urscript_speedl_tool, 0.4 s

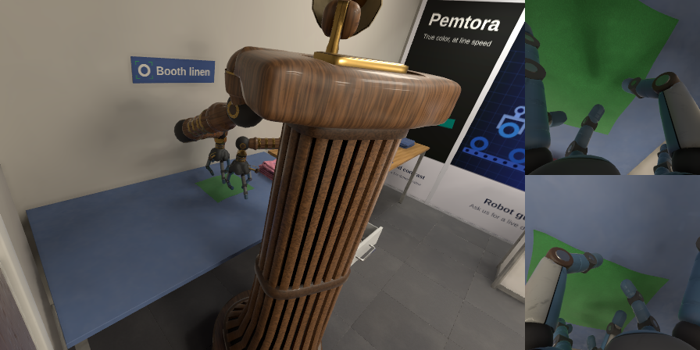R -32 839 1397, 0 100 -1, -92 0 -39, 48, tips 0 -34 179, 146 0 157, 0 33 179, -145 0 159. L -173 839 1542, 0 100 0, -92 0 -39, 48, tips 0 34 179, 137 0 165, 0 -34 179, -146 0 158. Base. Camera 1703, 7 47 88, 99 -14 0

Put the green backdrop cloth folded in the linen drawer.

speedl(in_tool([-0.058, 0.009, 0.029, 0.00, 0.00, 0.00]), a=5) # right
rq_move(192) # right
set_thumb([0.000, 0.000, 0.000]) # right
set_index([0.000, 0.000, 0.000]) # right
set_middle([0.000, 0.000, 0.000]) # right
set_ring([0.000, 0.000, 0.000]) # right
speedl(in_tool([-0.047, 0.005, 0.029, 0.00, 0.00, 0.00]), a=5) # left
rq_move(193) # left
set_thumb([0.000, 0.000, 0.000]) # left
set_index([0.000, 0.000, 0.000]) # left
set_middle([0.000, 0.000, 0.000]) # left
set_ring([0.000, 0.000, 0.000]) # left
set_base([0.000, 0.000, 0.000])
